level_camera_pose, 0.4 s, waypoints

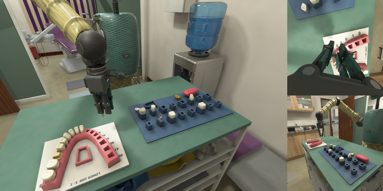R -154 327 433, 1 100 0, -10 0 -100, 17. Base. Camera 478, -1 54 84, 100 2 0
R462582358501600500490500400017 B500500500

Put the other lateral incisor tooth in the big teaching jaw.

R445586353500600500485500401010
